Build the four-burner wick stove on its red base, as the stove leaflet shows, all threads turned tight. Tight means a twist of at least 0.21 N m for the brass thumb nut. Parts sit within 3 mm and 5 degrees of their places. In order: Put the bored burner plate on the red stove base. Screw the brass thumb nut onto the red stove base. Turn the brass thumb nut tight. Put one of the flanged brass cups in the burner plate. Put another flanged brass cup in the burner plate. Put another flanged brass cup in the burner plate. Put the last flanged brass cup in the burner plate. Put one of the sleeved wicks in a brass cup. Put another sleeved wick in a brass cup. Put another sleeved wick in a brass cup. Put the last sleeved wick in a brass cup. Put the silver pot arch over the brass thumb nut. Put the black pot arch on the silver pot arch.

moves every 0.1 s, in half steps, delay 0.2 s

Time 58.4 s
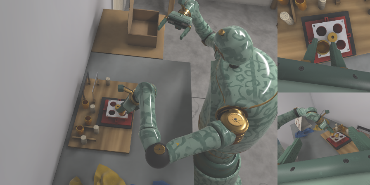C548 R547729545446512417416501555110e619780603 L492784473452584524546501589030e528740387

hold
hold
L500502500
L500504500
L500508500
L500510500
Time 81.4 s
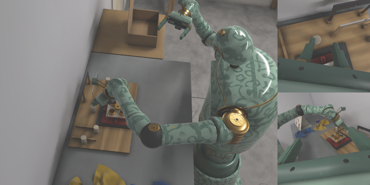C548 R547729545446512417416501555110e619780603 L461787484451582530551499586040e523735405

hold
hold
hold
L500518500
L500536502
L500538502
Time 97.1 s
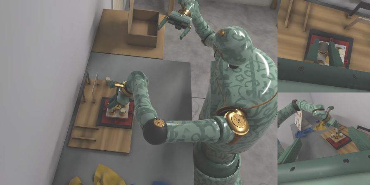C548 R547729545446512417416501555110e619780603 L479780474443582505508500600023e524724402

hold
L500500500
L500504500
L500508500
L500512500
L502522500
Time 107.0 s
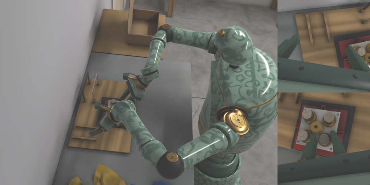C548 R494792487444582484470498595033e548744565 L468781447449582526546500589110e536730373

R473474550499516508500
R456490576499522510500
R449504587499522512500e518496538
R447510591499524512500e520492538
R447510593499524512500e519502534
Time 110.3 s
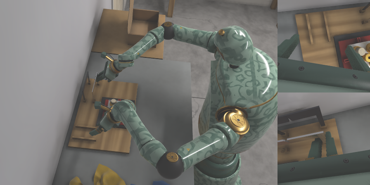C548 R460798531431572508509498600011e552746573 L468781447449582526546500589110e536730373

R504430496500500502500
R518424484500500502500
R534426465500500502500
R550452445500500502500
R561480428500500504500e495468487
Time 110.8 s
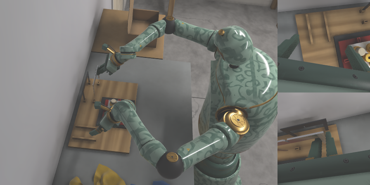C548 R462781528430571508509498600011e552738574 L468781447449582526546500589110e536730373

R566494422e490462477
R568500422500498502500e487452465
R568504422e488444457
R566508424500498502500e487450448
R554522443e489466453
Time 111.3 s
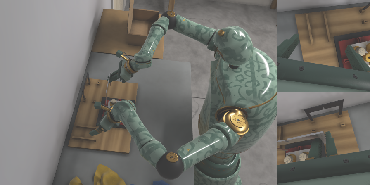C548 R478776509428569507508498600011e550727570 L468781447449582526546500589110e536730373

R534534463500500500500e490486463
R518540480e490504475
R509540491e492512483
R504526496e495506489
hold
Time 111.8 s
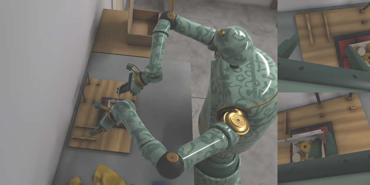C548 R489784498427568507508498600011e548720559 L468781447449582526546500589110e536730373

hold
hold
R500502502
R498506502500500502500
R498506502
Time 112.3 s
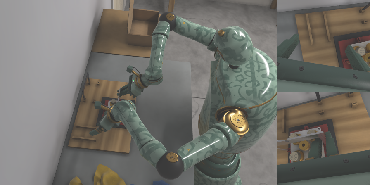C548 R489787497427568507508498600011e547720558 L468781447449582526546500589110e536730373

R500506500
R502508500
R502508500
R502508500
R502506498
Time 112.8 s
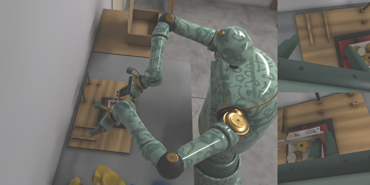C548 R488789498427568507508498600011e547722558 L468781447449582526546500589110e536730373

hold
hold
R500498500
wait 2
R502502500
R502508500
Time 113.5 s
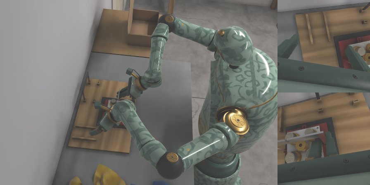C548 R488790498427568507508498600011e546723558 L468781447449582526546500589110e536730373

R502510500
R502508500
R502506500
R502504500
R500502500
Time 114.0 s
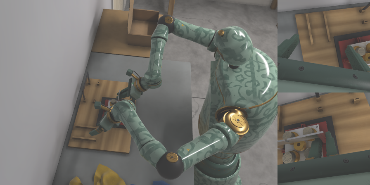C548 R488792498427568507508498600011e546724558 L468781447449582526546500589110e536730373

hold
hold
R502498500500500500510
R502498500500500500508
hold
hold
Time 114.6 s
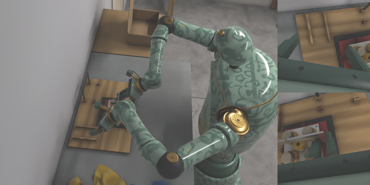C548 R488793498427568507508498600020e546725557 L468781447449582526546500589110e536730373

R502498498
R512490499
R522480498
R530472497
R532470497
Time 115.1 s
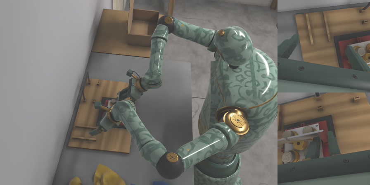C548 R489792498427568507508498600019e546724558 L468781447449582526546500589110e536730373

R520482498
R508492501
R502482500
R500464500
R496456500
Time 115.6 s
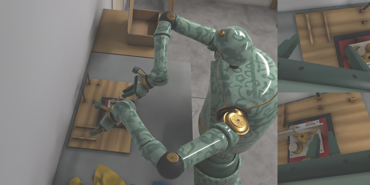C548 R495787497427568507508498600019e547720559 L468781447449582526546500589110e536730373

R484458502500500500503
R449474505
R419488506500500500503
R405498507e488524483
R405500507500500500503e486522475
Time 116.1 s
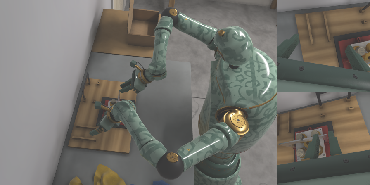C548 R490778498427568507508498600022e549716560 L468781447449582526546500589110e536730373

R403500506
R405504507
R413522507
R427542507500502502500
R457552504
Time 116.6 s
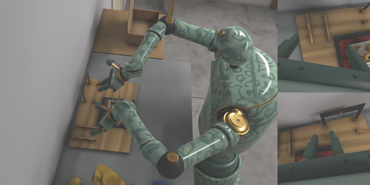C548 R463778499428569508509498600028e545723552 L468781447449582526546500589110e536730373

R484550500500500502503
R498530500
hold
hold
hold
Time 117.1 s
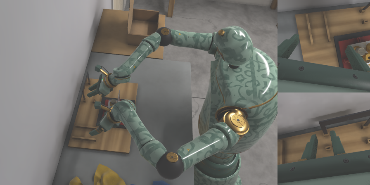C548 R453789500428568508509498600031e543734546 L468781447449582526546500589110e536730373

hold
hold
R488508503499500494500
R473516505497500488500
R467524505
R469526505500500498500
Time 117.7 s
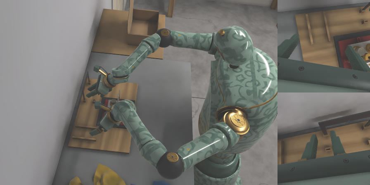C548 R451791501430571508509498600031e542735545 L468781447449582526546500589110e536730373

R476524504
R484518500500500502491
R492508499
R496504500
R500500500500500500500
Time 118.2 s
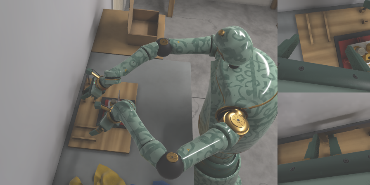C548 R444797501431572508509498600022e542742536 L468781447449582526546500589110e536730373

hold
hold
R500498500500500500478
hold
hold
hold
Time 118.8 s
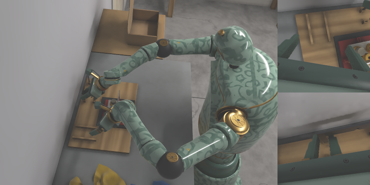C548 R444797501432572508509498600013e542743535 L468781447449582526546500589110e536730373

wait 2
R502482500
R502464500500496500500
R502440496500486500500
R503424494500474502500
R505414494498466502500
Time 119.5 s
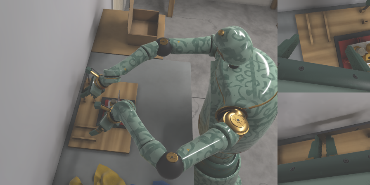C548 R444794501432573507508498600011e542741536 L468781447449582526546500589110e536730373

R511414493498462500500
R523428488500460500500
R534448483500462502500
R546468478498462502500
R555480477498462500500
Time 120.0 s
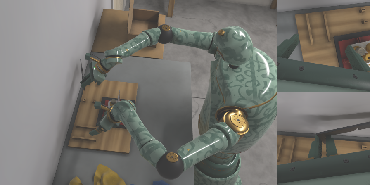C548 R446773499432572486478499598011e543730549 L468781447449582526546500589110e536730373

R563490476498462500500
R567496474498460500500
R571500473500460500500
R571500473500462500500
R571500475498462500500
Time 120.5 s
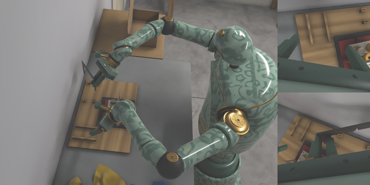C548 R461769493441571462446500584011e547730563 L468781447449582526546500589110e536730373

R573500475498460500500
R571500475498460500500
R573500473498460500500
R573502475498462500500
R573502477500462500500
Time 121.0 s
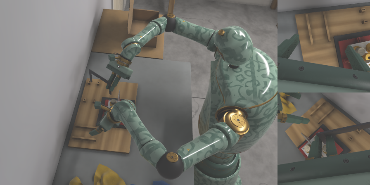C548 R480769486458570443420500559011e551732572 L468781447449582526546500589110e536730373

R566506478500460500500
R560514480498462500500
R550526483498468500500
R539538488500474500500
R525548492500480500500
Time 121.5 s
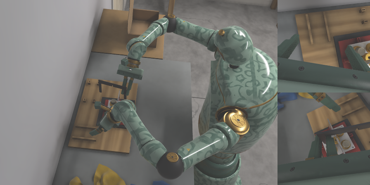C548 R498770481480569431404500528011e553737576 L468781447449582526546500589110e536730373

R514552497500486500500
R506552499500490500500
R502544498500492500500
R502528500
hold
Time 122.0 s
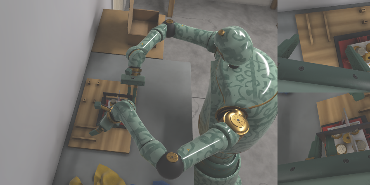C548 R504783479493569428401501510011e553745575 L468781447449582526546500589110e536730373

hold
hold
R502500498498500502500
R500500496
R500502496498500502500
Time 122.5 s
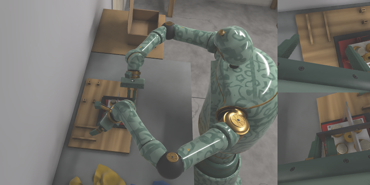C548 R504787479495569428400501508011e553747575 L468781447449582526546500589110e536730373

R502504498
R502506500
R500508500
R500508500
R502508500
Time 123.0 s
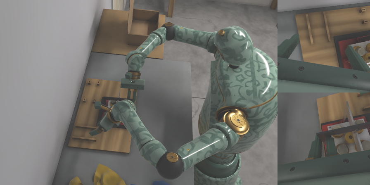C548 R504788478494568427400500508011e553748575 L468781447449582526546500589110e536730373

R502508500
R502506500
hold
hold
hold
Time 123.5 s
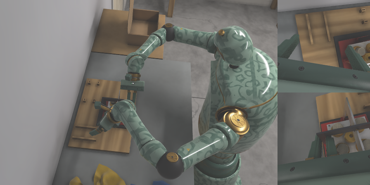C548 R504790478494568427400500509011e553750575 L468781447449582526546500589110e536730373

R502502500500500502500
R502506500500500504500
R502506500
R502506500
R500506500
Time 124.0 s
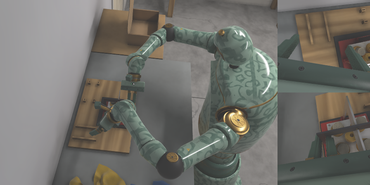C548 R504792478493568427400499509011e553750575 L468781447449582526546500589110e536730373

R500506500
R500506500
R502504500
hold
hold
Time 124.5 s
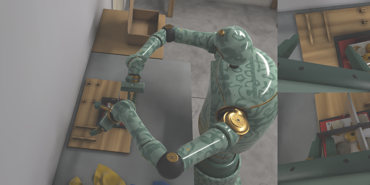C548 R504794478493568427400499509011e553751575 L468781447449582526546500589110e536730373

hold
R500500500500500498510
R500500500500500498508e496492498
hold
hold
R503488510
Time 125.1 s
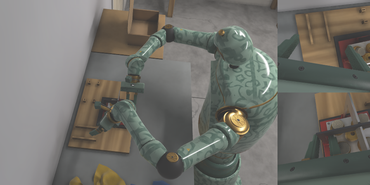C548 R504794478493568427400500509019e553751575 L468781447449582526546500589110e536730373

R505472529
R512456545500500502511
R518444558
R526438563502500500540
R536442560
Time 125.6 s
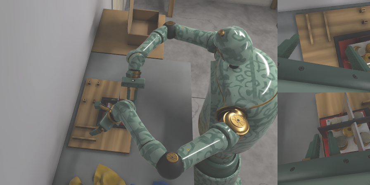C548 R505788484493568427400499509019e556748580 L468781447449582526546500589110e536730373

R543444556500498498530
R547444555
R543448551500500500522
R538454546
R529466533
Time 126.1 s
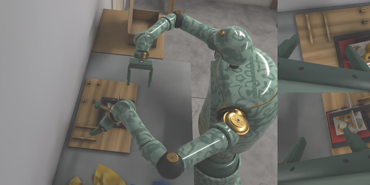C548 R514773500493568427400499509089e567740594 L468781447449582526546500589110e536730373

hold
R504496502500498498500
hold
hold
L512484485
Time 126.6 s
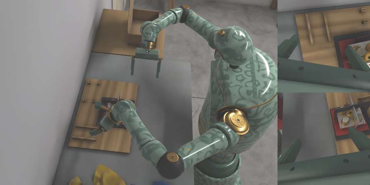C548 R520766507493568427400499509110e573737599 L468781447449582526546500589110e536730373

L523468466
L535452447
L540444438
L538446443
L533456455
